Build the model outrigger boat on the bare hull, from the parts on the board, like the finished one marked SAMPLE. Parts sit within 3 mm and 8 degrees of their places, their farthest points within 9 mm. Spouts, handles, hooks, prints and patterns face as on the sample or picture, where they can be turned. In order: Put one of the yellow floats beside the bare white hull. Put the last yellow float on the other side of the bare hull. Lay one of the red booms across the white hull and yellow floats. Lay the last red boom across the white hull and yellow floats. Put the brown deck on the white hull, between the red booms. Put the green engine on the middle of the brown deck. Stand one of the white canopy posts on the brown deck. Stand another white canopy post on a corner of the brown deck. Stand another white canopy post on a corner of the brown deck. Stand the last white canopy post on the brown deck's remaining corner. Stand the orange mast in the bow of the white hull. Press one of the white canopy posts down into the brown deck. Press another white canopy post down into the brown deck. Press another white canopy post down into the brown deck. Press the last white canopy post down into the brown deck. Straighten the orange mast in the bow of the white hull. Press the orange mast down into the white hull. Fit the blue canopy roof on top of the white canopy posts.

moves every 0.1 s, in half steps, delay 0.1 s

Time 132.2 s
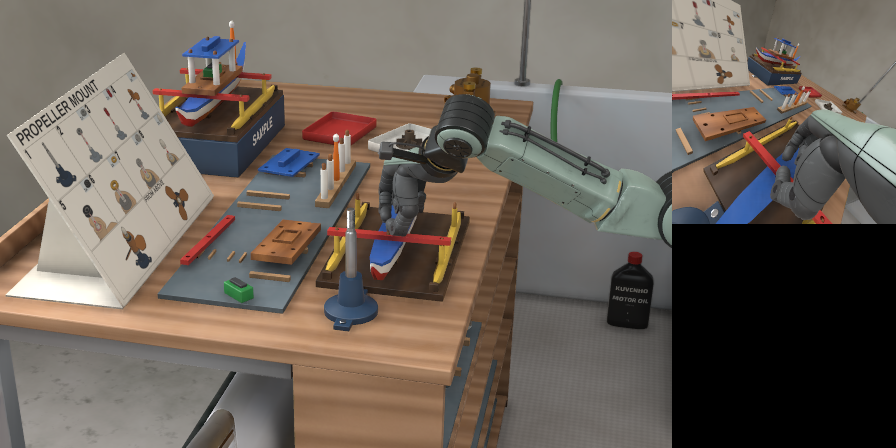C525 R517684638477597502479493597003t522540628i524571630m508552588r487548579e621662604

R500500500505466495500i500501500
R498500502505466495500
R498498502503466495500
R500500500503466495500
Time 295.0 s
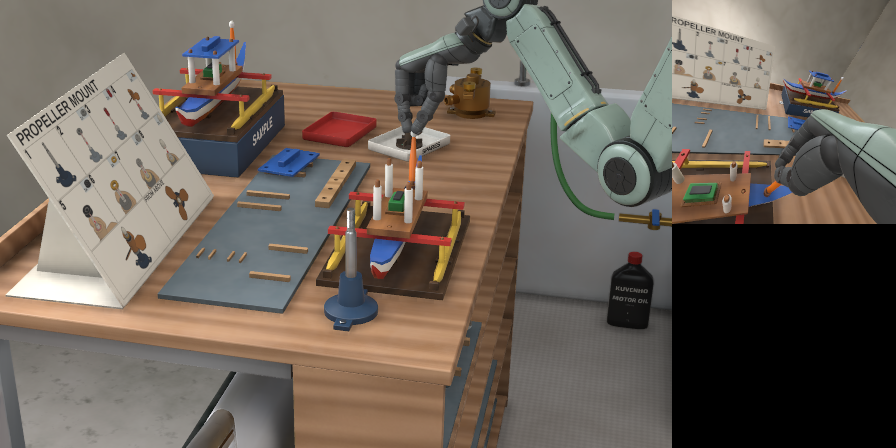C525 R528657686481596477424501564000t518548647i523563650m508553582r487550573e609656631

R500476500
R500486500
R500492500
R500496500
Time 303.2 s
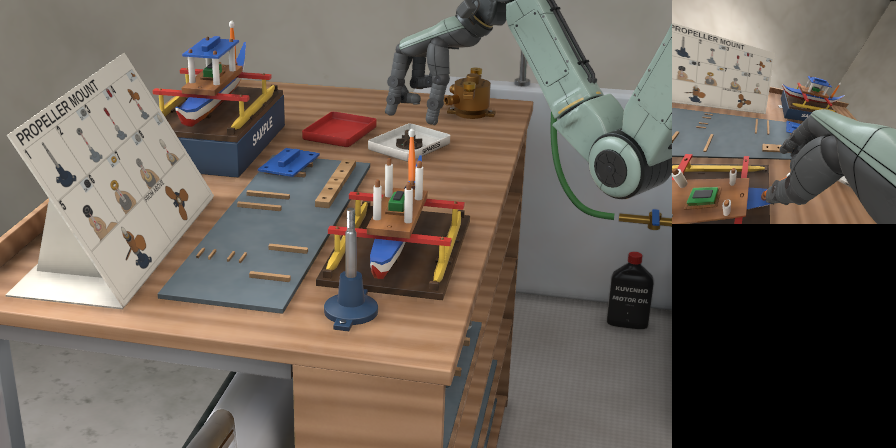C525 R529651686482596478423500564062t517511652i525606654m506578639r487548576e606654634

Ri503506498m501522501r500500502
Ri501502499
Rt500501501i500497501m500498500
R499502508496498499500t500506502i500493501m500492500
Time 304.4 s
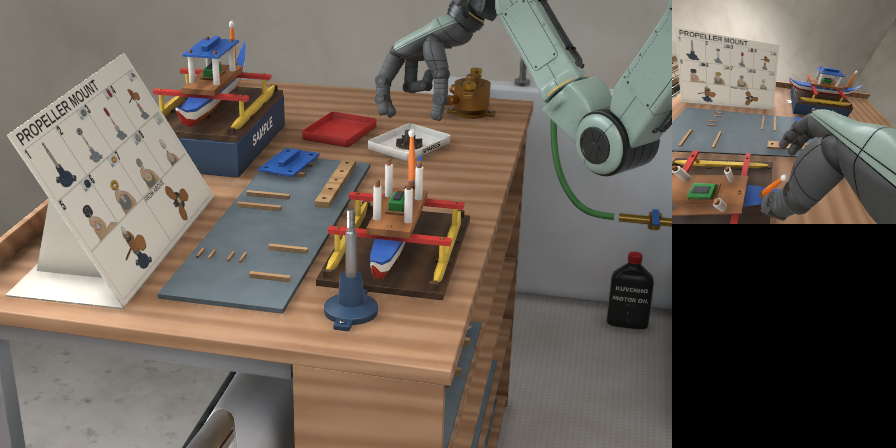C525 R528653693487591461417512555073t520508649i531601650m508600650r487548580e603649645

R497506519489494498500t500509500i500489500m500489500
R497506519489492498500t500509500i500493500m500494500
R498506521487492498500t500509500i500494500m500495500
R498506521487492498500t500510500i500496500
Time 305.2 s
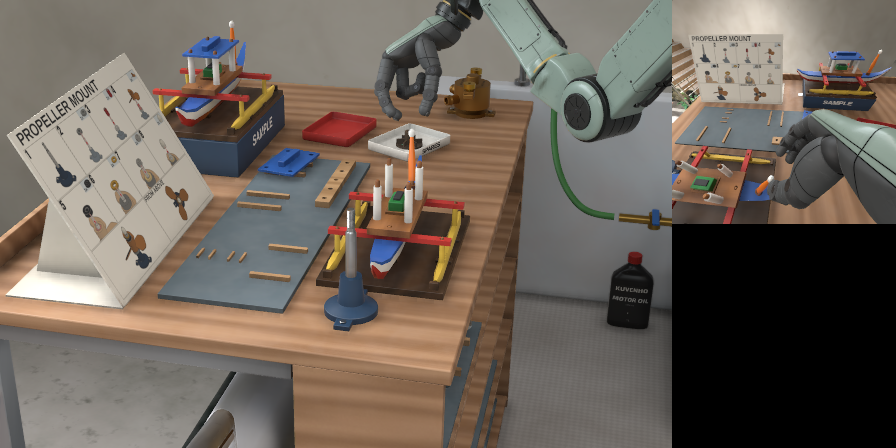C525 R527656701496582443412524542039t520525649i531583650m508583650r487548579e599640658

R497508519490494500500t500503500i500499500m501500500r500499500
R497506517490494500500r500499500
R499504514491494498500i500501500m500501500
R500502510496498499500
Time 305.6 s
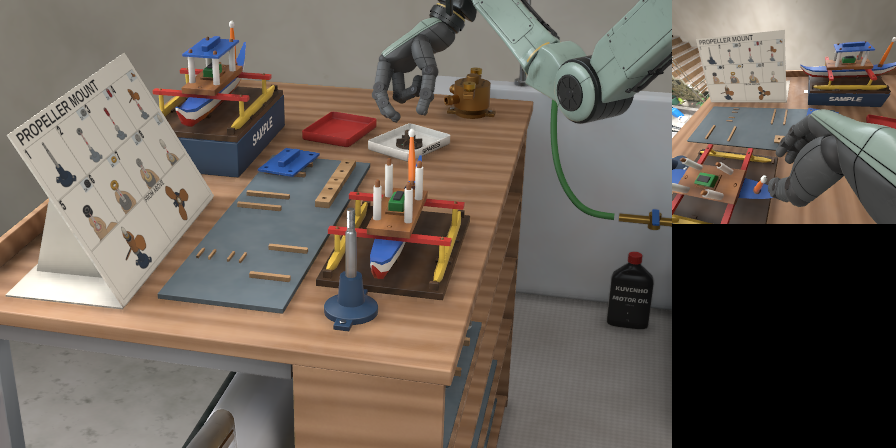C525 R527658704499577437411528535035t520529649i531583650m508583650r487548580e597635664

R499502506498500500500
hold
hold
hold
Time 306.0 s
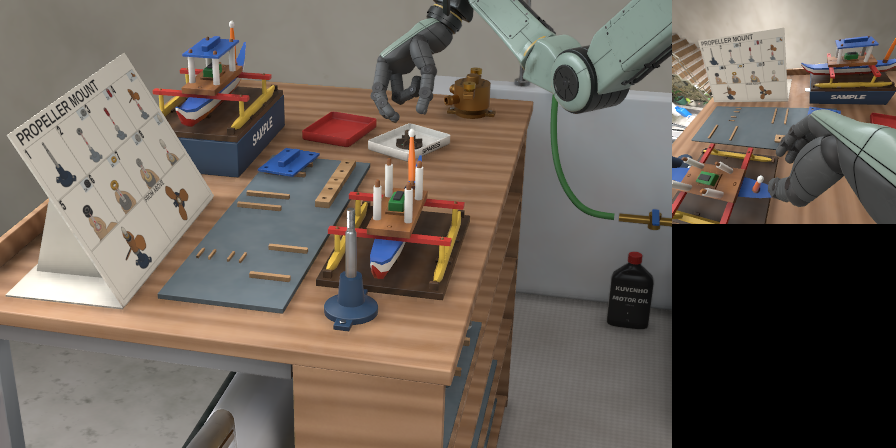C525 R527658706501575433410530532036t520529649i531583650m508584650r487548580e596633666

hold
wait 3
R503500493504500501500
R504500487508500501500
R503500483508500501500
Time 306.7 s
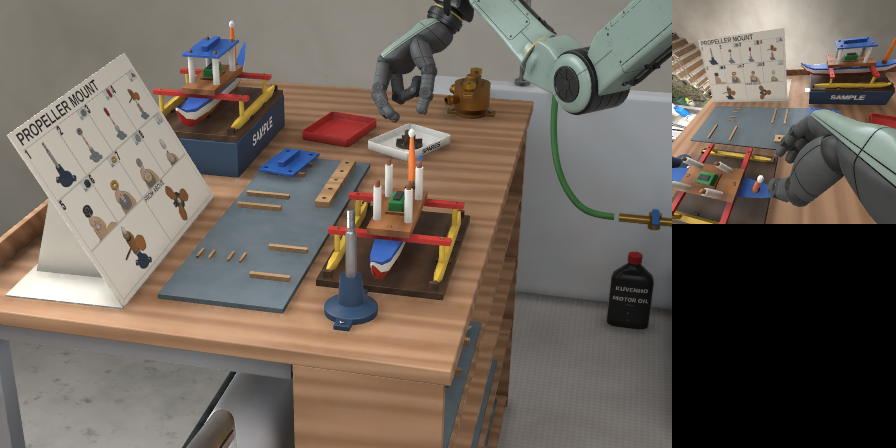C525 R527658706501576435410529532036t520529649i531583650m508584650r487548580e597634665

R503500483509500502500
R503500485509500502500
R505500485509500502500
R503500485509500502500
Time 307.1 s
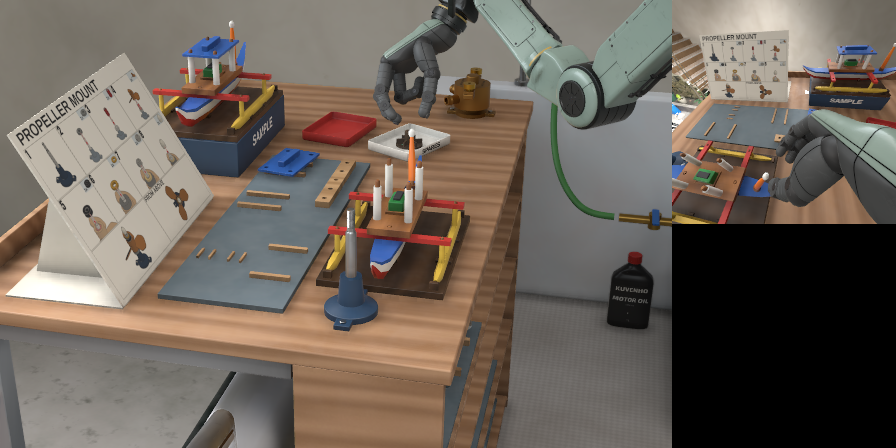C525 R528658703500580440410526535036t520529649i531583650m508584650r487548580e598638661

R503500485509500502500
R503500485508500501500
R503502485508500501500
R503508483509500502500
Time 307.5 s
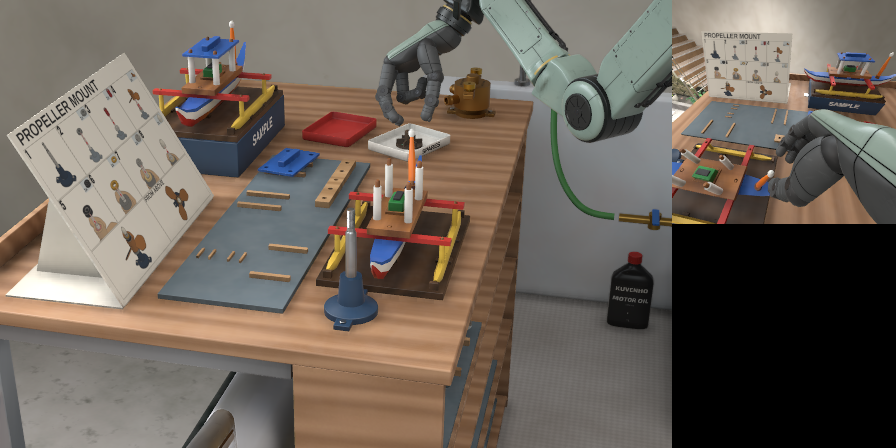C525 R529658700498584446409522537036t520529649i531583650m508584650r487548580e600642656

R503514483
R501518486502500500500
R500518488
R498514490
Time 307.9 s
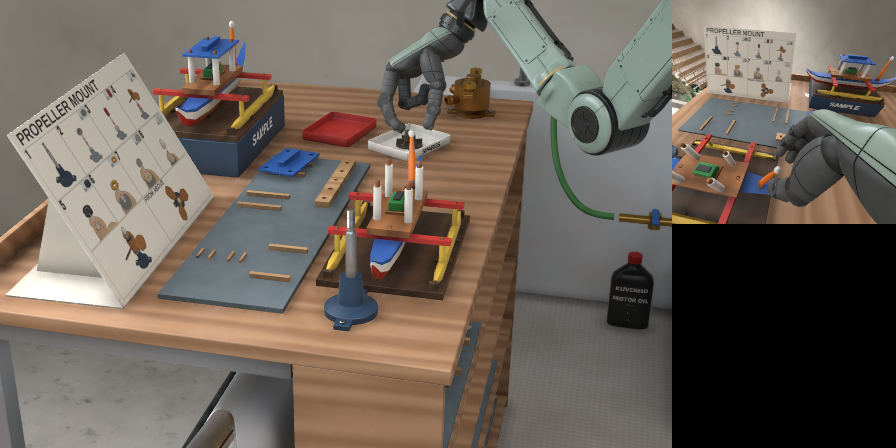C525 R529661696497586450409519538036t520529649i531583650m508584650r487548580e601645652

R499508494
R500504498
hold
hold
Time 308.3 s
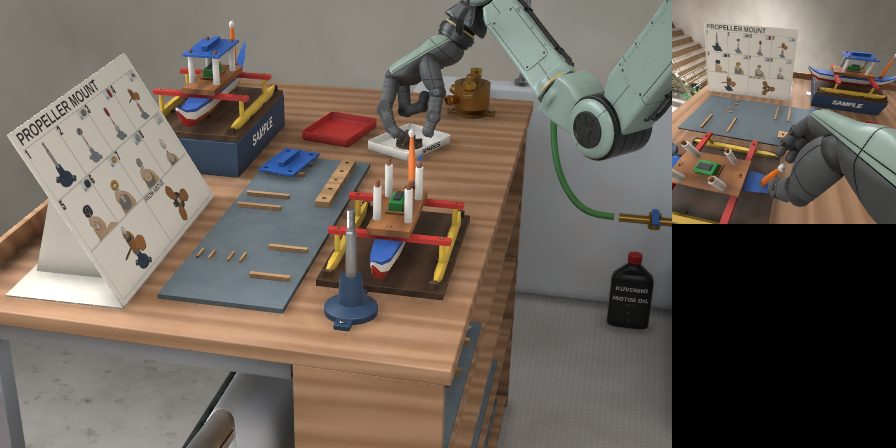C525 R529663695498586450409519538036t520529649i531583650m508584650r487548580e602646650

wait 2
Rt500505500i500496500m500496500
Rt500506500i500495500m500495500
Rt500506500i500495500m500495500
Rt500506500i500494500m500495500
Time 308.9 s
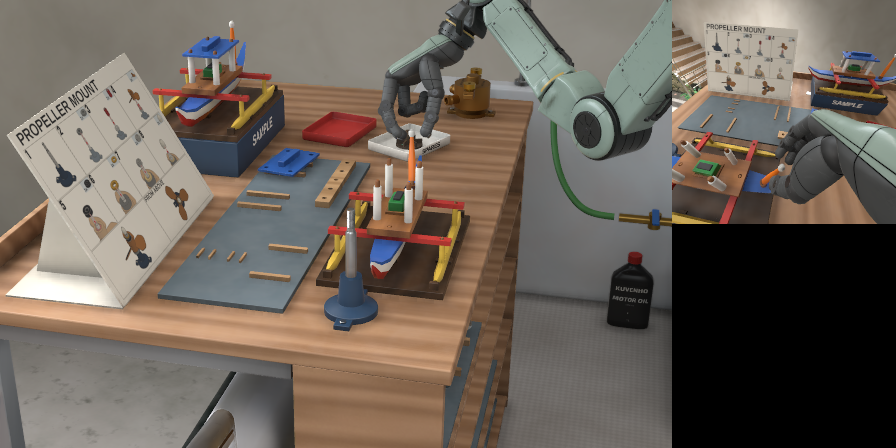C525 R529663695498586450409519538027t520533649i531579650m508580650r487548580e602646650

Rt499505500i500494500m500495500
Rt499505500i500494500m500495500
Rt500505500i500494500m500494500
Rt500506500i500494500m500495500
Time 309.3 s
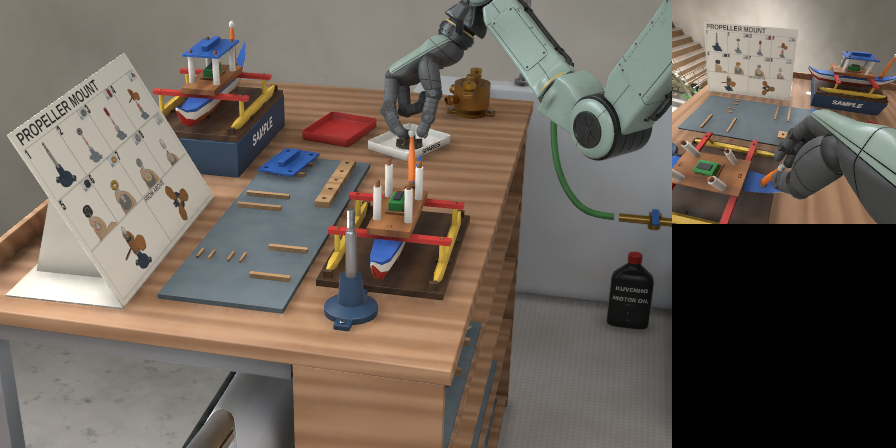C525 R529663695498586450409519538016t519539649i531573650m508574650r487548580e602646650

Rt500506500i500494500m500494500
Rt500506500i500494500m500494500
Rt500506500i500494500m500494500
Rt500503499i499498499m500499499
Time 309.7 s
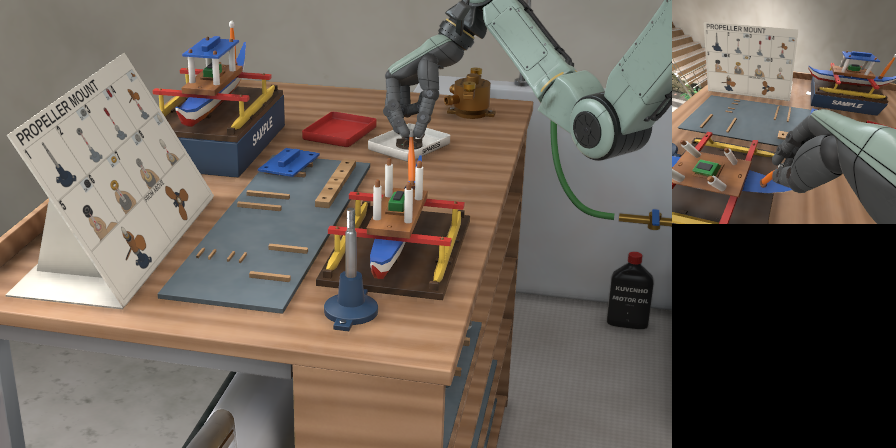C525 R529663695498586450409519538002t520545650i531565651m508567651r487548580e602646650

Rt500507497i499498498m500498497r500501498
Rt501510496i499498498m500496497r500500496
Rt501507497m500496498
Rm500495498r500500496
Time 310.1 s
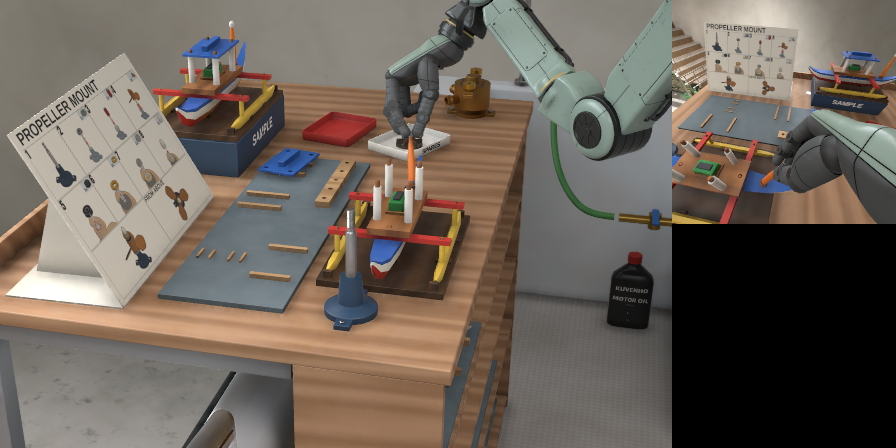C525 R529664695498586450409519538000t520547649i531565650m508568650r487549578e602646650

Rt500506498i499496499r500500497
Ri499497499r500500497
Rr500501497
hold
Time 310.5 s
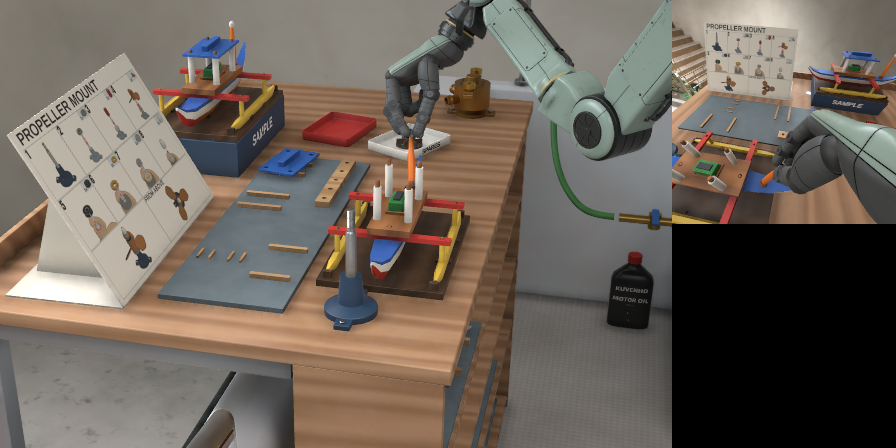C525 R529664695498586450409519538000t520546648i531564650m509567650r487548573e602646650

Rr500501497
hold
Rr500501498
hold
hold
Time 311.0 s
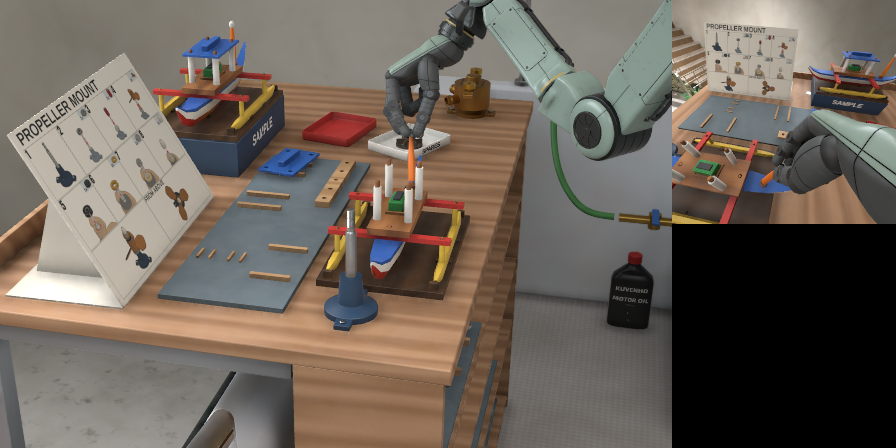C525 R529664695498586450409519538000t520546648i531564650m509567650r487551569e602646650

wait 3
R501496496506500501500
R500494490513500502500
R499492486516500501500
R501492482520500500500
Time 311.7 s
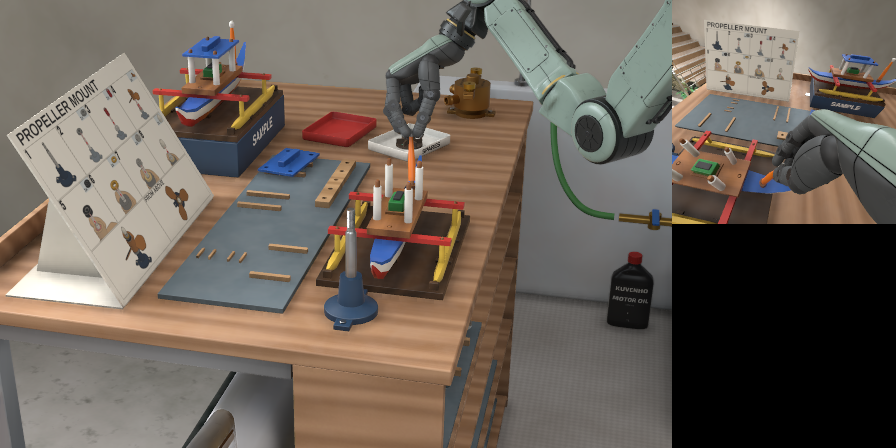C525 R529663694497589454409517538000t520546648i531564650m509567650r487551569e602647648

R502492477522500500500
R502492475525500502500t500509497m499495498r500501499
R500494476527498501500
R499494474527498501500t500510497i499497499
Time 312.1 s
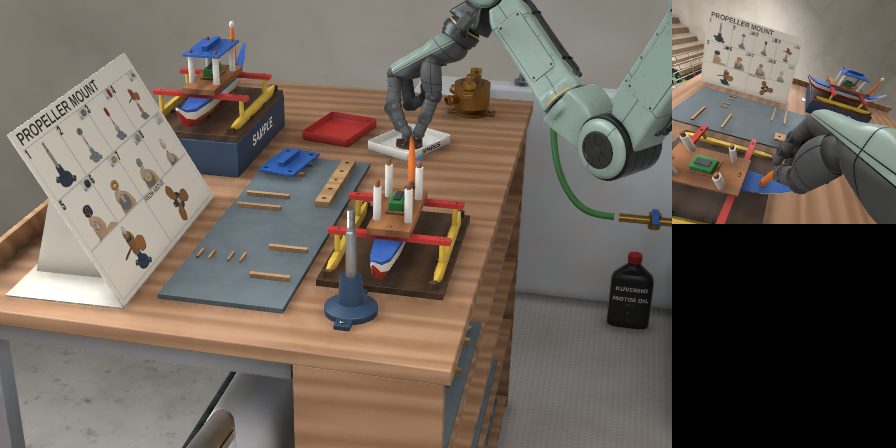C525 R529662690496595470409509541000t520547648i531564650m508567650r487551569e604651641

R502496475525500502500
R502496479520500500500m500494498
R501498484516500499500i500496499
R500500488512500500500
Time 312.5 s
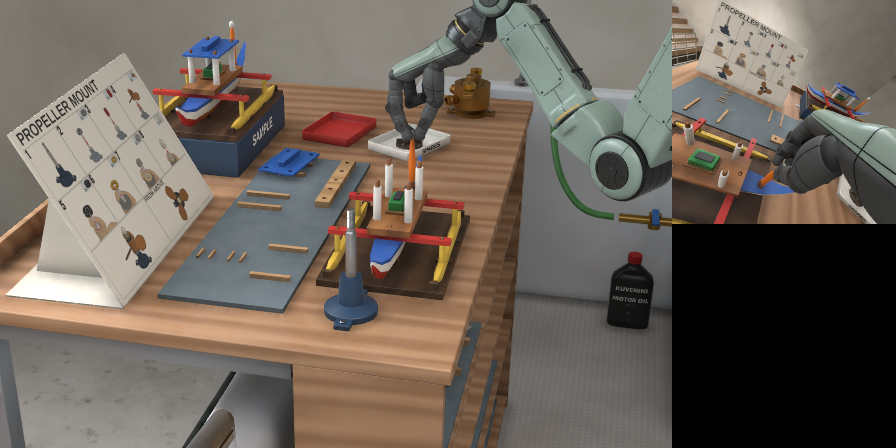C525 R529661686496599489409501542000t519547648i530565650m508567650r487552568e607655632

hold
R500500498502500500500
hold
hold
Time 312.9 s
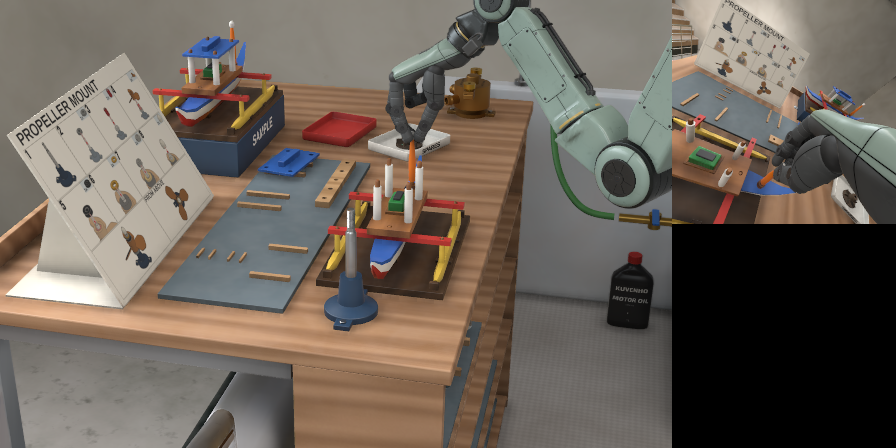C525 R529661685496600495409498542000t520547648i531563650m508567650r487552568e608656629

hold
Rt501514495i498495498m499491495
Rt501519493i498493497m499489494
hold
Rt502519493i498492497m500491496
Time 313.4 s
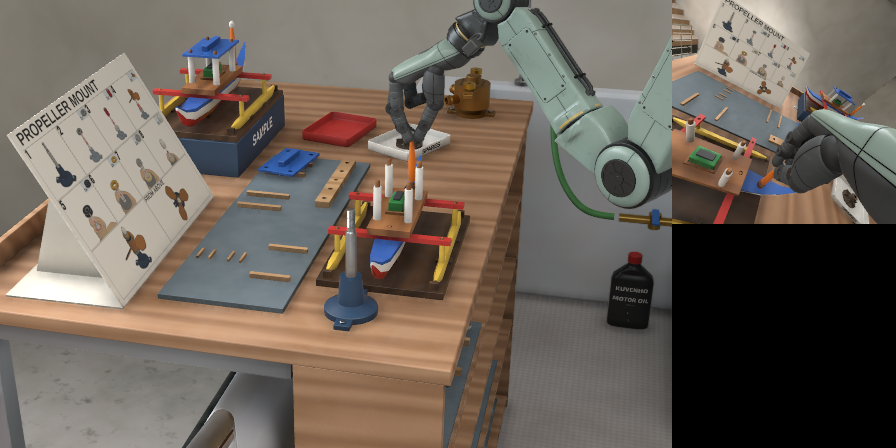C525 R529661685496600494409499542000t520549648i531562649m508566649r487552568e608656629

R502500500
R502504500
R500506500
R500508500
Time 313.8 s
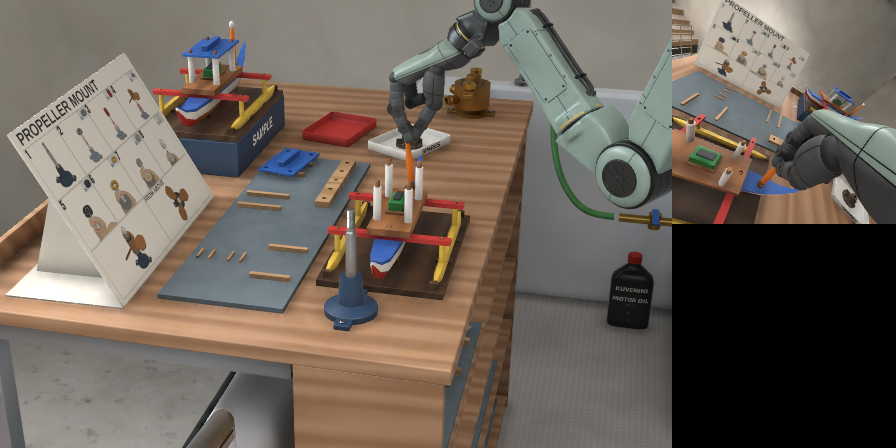C525 R529661685496600495409498542000t520556646i531562649m508562648r487552568e608656629

R500512500
R500512500m500494497r500500499
R500510500
R500508500
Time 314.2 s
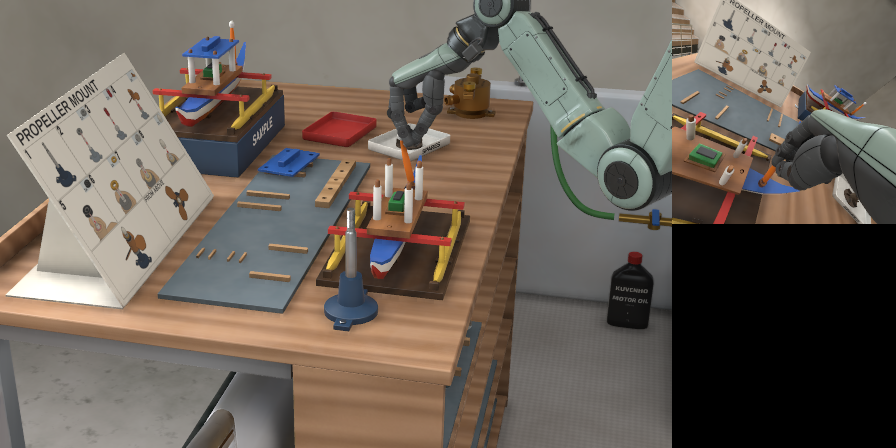C525 R529663685496600494409499542000t520556646i531563650m508562648r487552567e609657628

R500506500i497491496
R500504500
hold
Rt501505498i499494498m499497499r500501498
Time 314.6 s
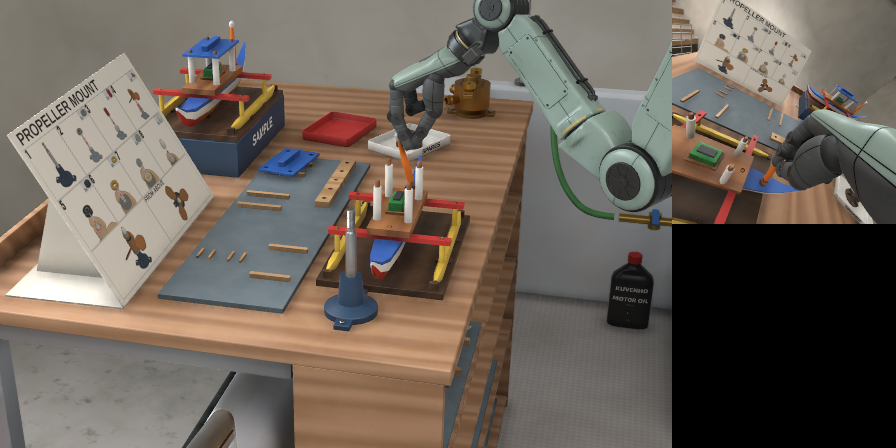C525 R529665685496600494409499542000t520556646i531563650m508562648r487551567e609657628

Rt501497500i500499499m499502501r500501497
Rt501495501i501500500m499503502r500500501
Rr500499504
Rt500496501r500498506
Rm500501500
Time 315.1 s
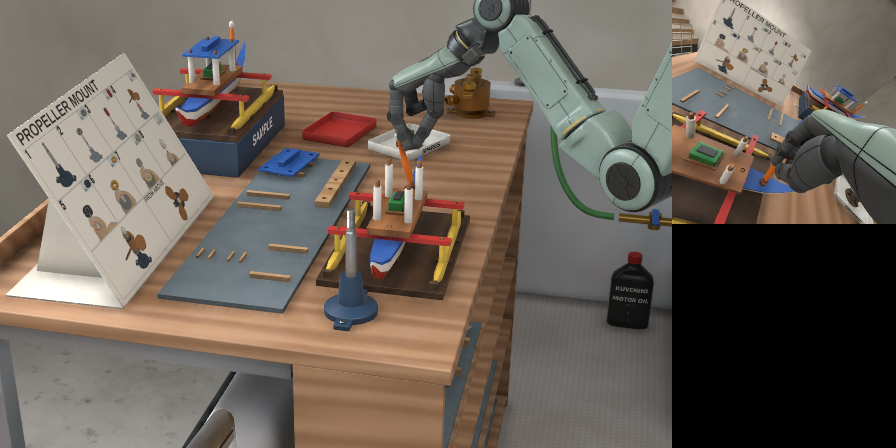C525 R529665685496600494409499542000t520552647i532564650m507565650r487552567e609657628

Rt501506498i498496499m500497498r500499503
R500498500t502514495i498493497m500493496r500500501
R502484500t502516494i497492497m500492496r500501498
R502468498t502507497i499496498m500497498r500501497
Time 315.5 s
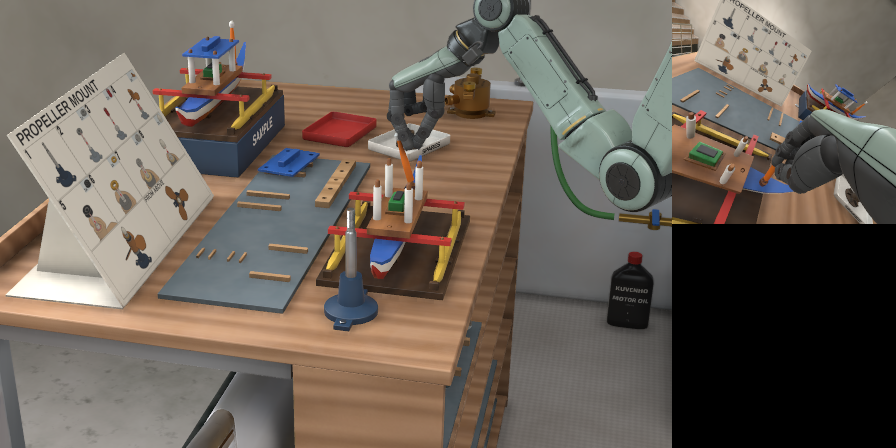C525 R529664685496600494409499542000t520553646i531562650m507563648r487550572e609657628

R502464498t501499500i499500500m500501501r500501497
R504470499t500496501i500501500m500502501r500501498
R502484500r500500501
Rr500499503
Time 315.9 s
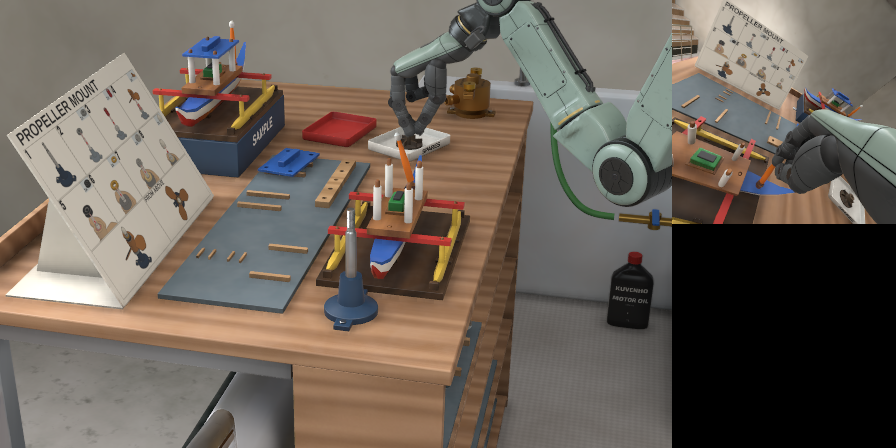C525 R530658684496600495409498542000t520552646i531563650m507564649r487552568e607656630

Rt501503500i500498500m500499500r500498504
Rt502511497i499494498m500495498r500499502
Rt502514495i498493497m500494497
R496498503496500499500t501504498i499500499m500501499r500500501
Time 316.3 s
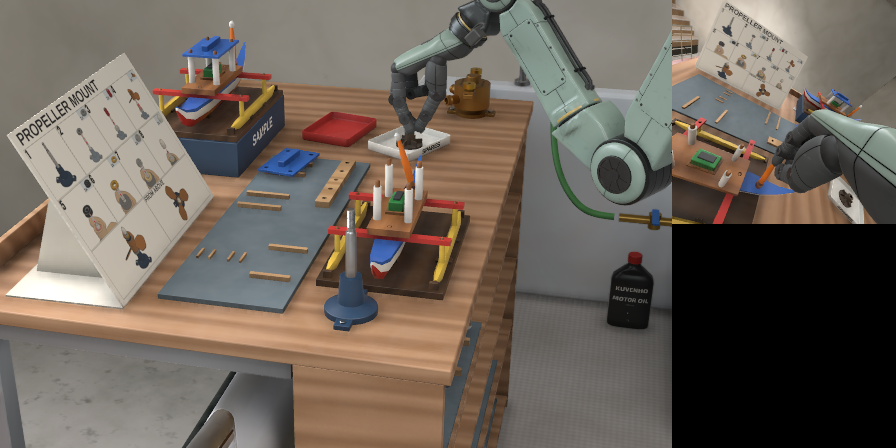C525 R530657684496600494409499542000t520552647i531563650m507563649r487550572e607655631

R493498507491500496500t500487501i501512502m501513501r500499505
R491498508491502494500t500477502i501518501m500519501r500499507
R489498508491502494500t500476502i500515500m500517501r500499506
R491498506491500494500i499511500
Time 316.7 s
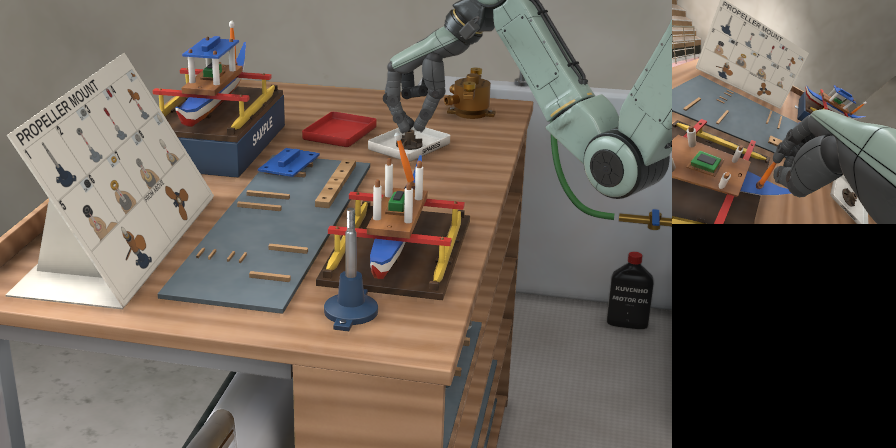C525 R529657685499599490409503542012t520542647i532573651m508575649r487549576e604654634

R491496508491500496500t500494500
R491498508491502496500t500499501i500502500
R489498508491502496500
R489498508491500494500t500501500
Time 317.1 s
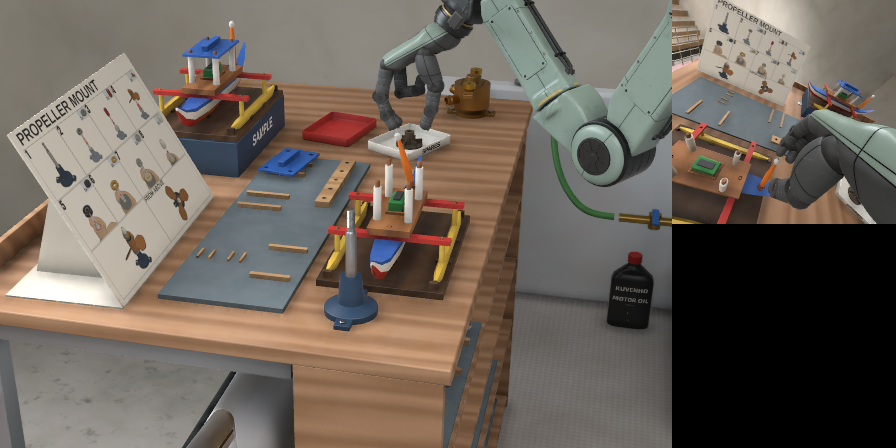C525 R527656687503598482410510542037t520528648i531584651m508584650r487549579e600651638

R491496508491500494500
R491496508491502496500
R491498508491502496500
R491498506491502494500
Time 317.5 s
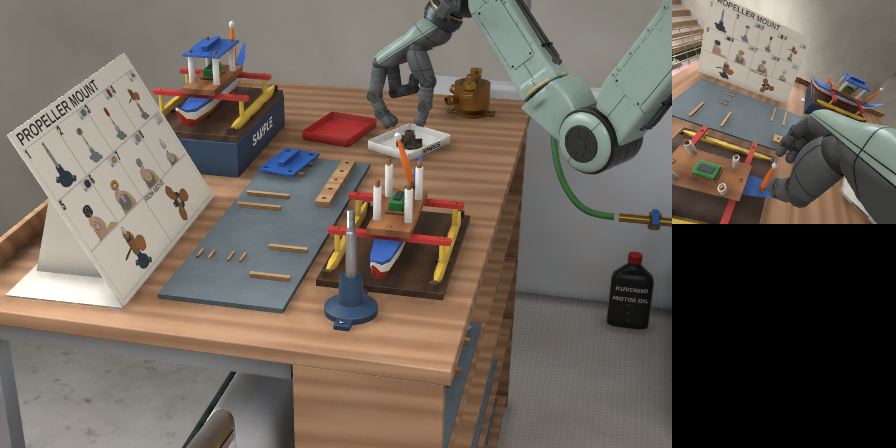C525 R525656688507597476411516542035t520529649i531583650m508584650r487549579e596648643

R491498506491502494500
R491498506491500496500
R491498508493500497500
R495498505495500497500
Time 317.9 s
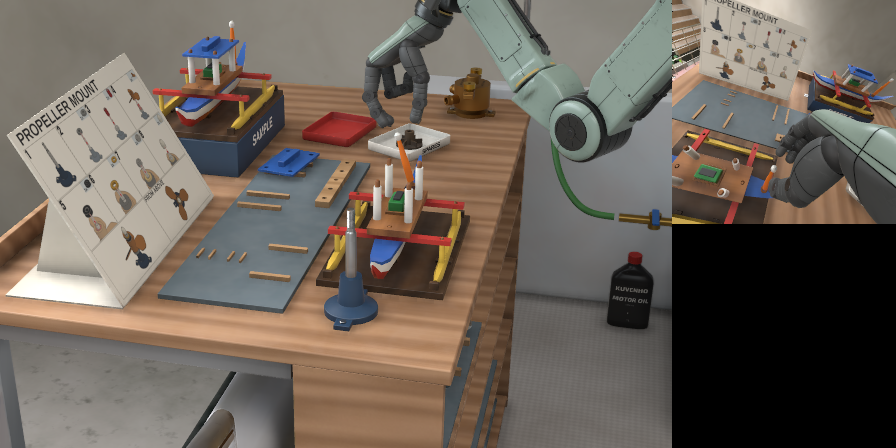C525 R523655689511594468412524541035t520529648i531583650m508584650r487549579e593644647

hold
hold
hold
R500500500
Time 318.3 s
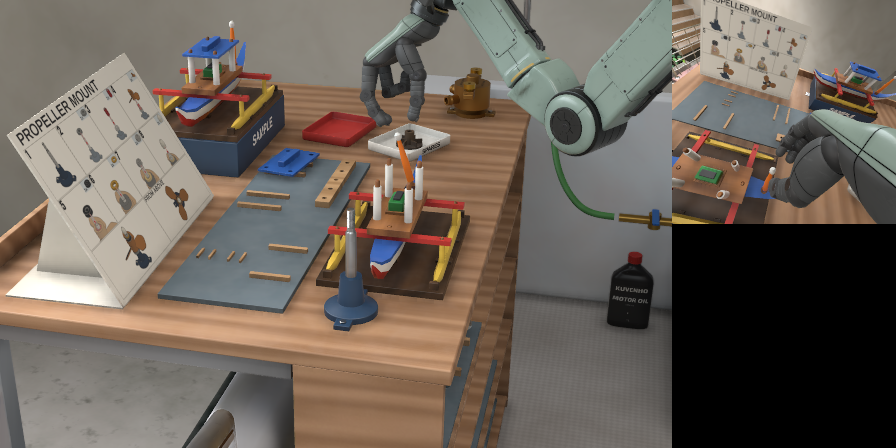C525 R522655690512593466412526541035t520529648i531583650m508584650r487549579e592643648

hold
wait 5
R497510496497502496500
R497520494497502492500
R497524492
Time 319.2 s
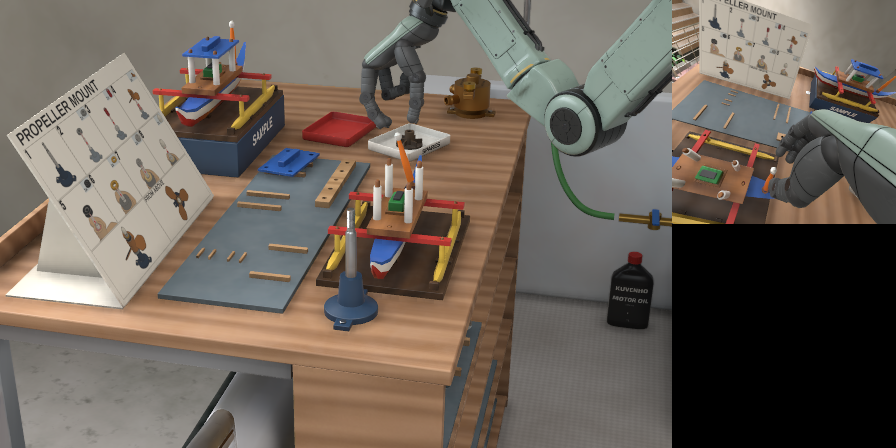C525 R522656689514593465413528541035t520529648i531583650m508584650r487549579e591643648

R499524492499500496500
R502522491499500496500
R502518491
R501512494
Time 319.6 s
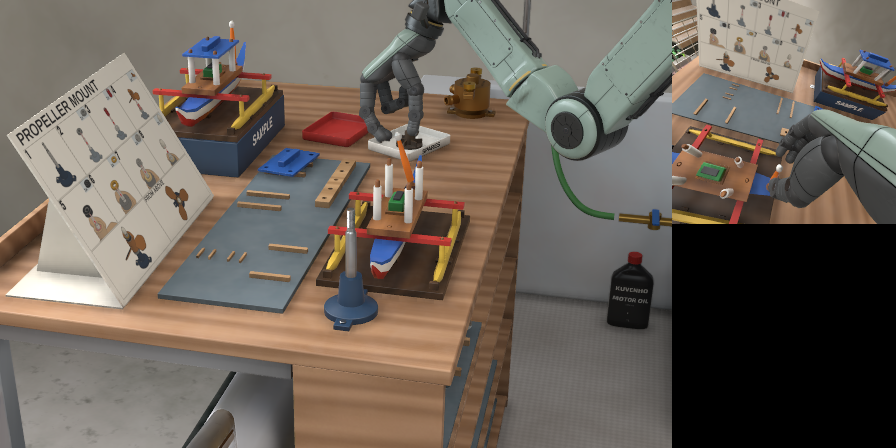C525 R522661687517592464414532541035t520529648i531583650m508584650r487549579e591644646

hold
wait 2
Rt500503500i500495500m501497500
Rt500504500i500494500m501496500
Ri500494499m500496500
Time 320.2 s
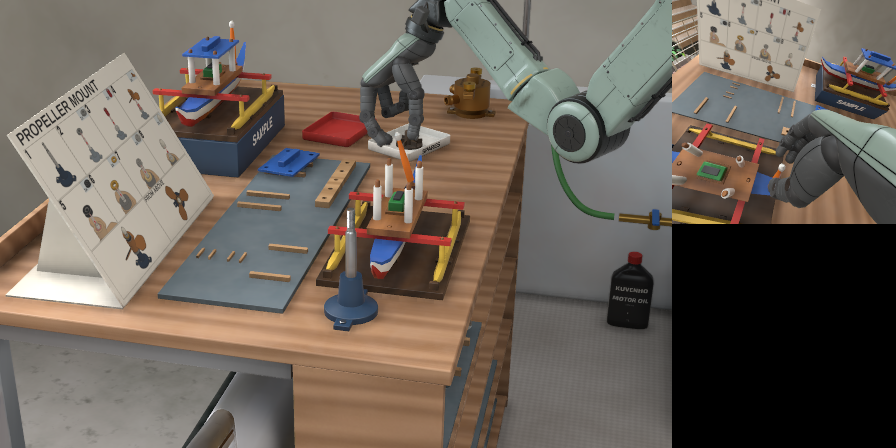C525 R522662687517592464414531541034t520529648i531582650m508583650r487549579e592645645

Rt499504500i500494499m500496500
Ri500495500m500496500
Rt500504500m500496500
Rt500504500i500496500m500495500
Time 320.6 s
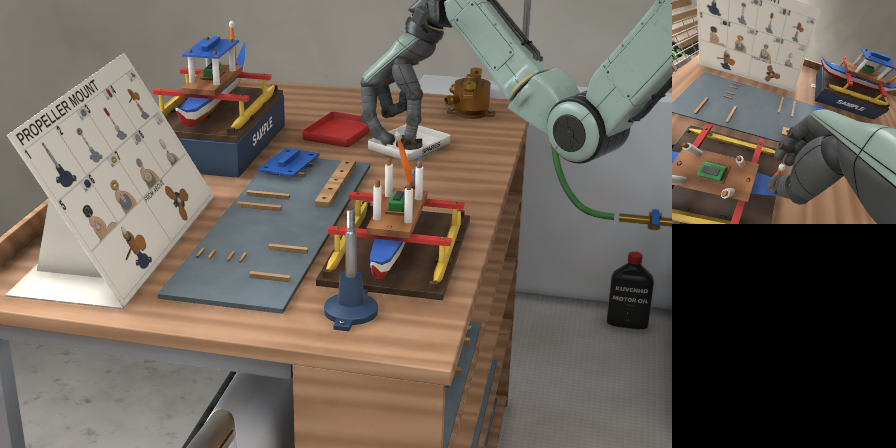C525 R522662687517592464414531541024t520534648i531575649m508578650r487549579e592645645

Rt500504500i500495500m500496500
Rt500504500i500495500m500495500
Rt500504500i500495500m500495500
Rt500504500i500495500m500495500
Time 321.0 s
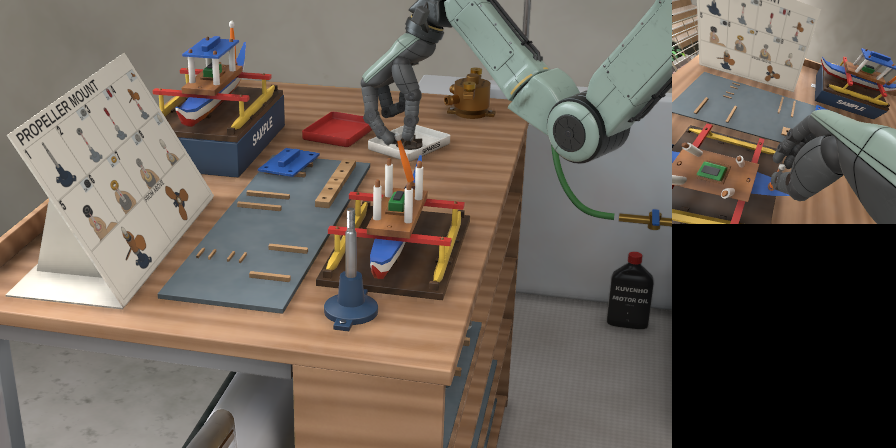C525 R522662687517592464414531541012t520539649i531569650m508572650r487549579e592645645

Rt500504500i500495500m500495500
Rt500504500i499496500m500495500
Rt500504500m500495500
Rt500502499i499498499m500499499
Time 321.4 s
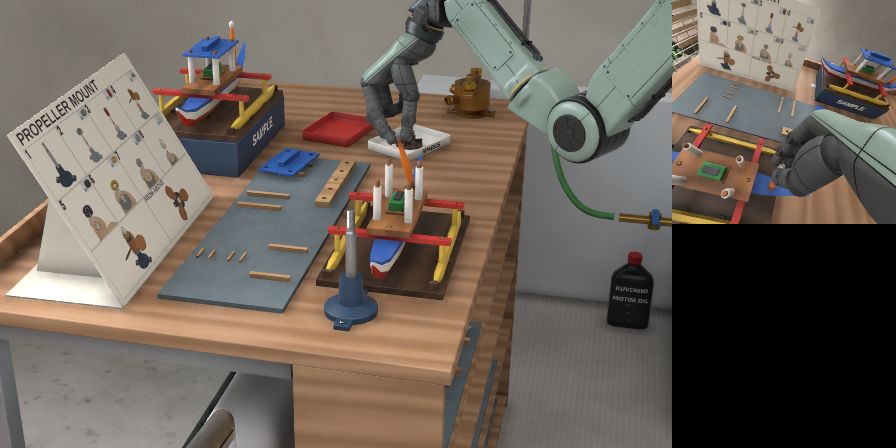C525 R522662687516592464414531541003t520543649i531564650m508566650r487549579e592645645

Rt500503499r500500497
Rr500500496
Rt500505499i500496499m500497499
Rr500501497
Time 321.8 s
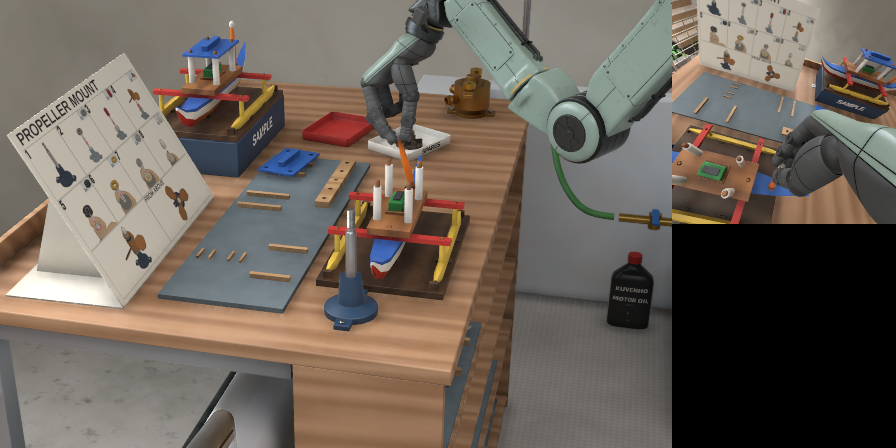C525 R522662687517592464414531541002t520543649i531563650m508566650r487549577e592645645

hold
hold
hold
hold
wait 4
